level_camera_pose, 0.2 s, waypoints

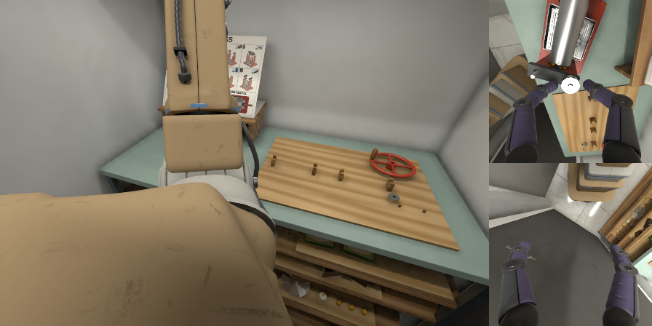R 349 181 -248, 0 100 0, -17 0 99, 126, tips 0 -74 146, 0 74 147. L -89 274 626, 0 100 0, 44 0 90, 40, tips 0 29 146, 0 -28 146. Base. Head 80 36. Camera 479, 0 59 81, 100 0 0
R587545188500600500483500599126t500500500i500500500 L478569406500600500544500590040t500500500i500500500 B500500500 E500500

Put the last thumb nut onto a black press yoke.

L480563406500600501542499591042i500499500
